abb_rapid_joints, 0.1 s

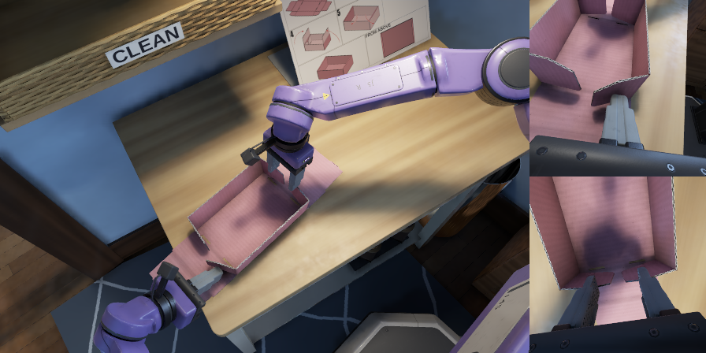R joints 113 10 58 72 102 81 -65, 568 -14 854, 1 11 -99, 100 1 1, 53. L joints 90 67 73 90 130 72 -111, 516 233 812, 1 -82 -57, -100 -2 0, 0. Torso joints 616. Base. Camera 262 271 1618, 38 -29 -88, -68 -73 -5
T_ROB_R: MoveAbsJ [113.3,9.9,58.3,71.5,102.1,81.5,-64.9], vmax, fine, tool0;
T_ROB_R: g_MoveTo 52.9;
T_ROB_L: MoveAbsJ [90.1,66.7,72.5,89.8,129.5,71.5,-111.2], vmax, fine, tool0;
T_ROB_L: g_MoveTo 0.0;
Set_torso [615.6];
Set_base [0.0,0.0,0.0];

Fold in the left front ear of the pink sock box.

T_ROB_R: MoveAbsJ [112.0,9.4,58.0,70.7,102.2,81.1,-65.2], vmax, fine, tool0;
T_ROB_R: g_MoveTo 54.3;
T_ROB_L: MoveAbsJ [89.5,60.8,73.4,87.6,131.0,67.7,-107.4], vmax, fine, tool0;
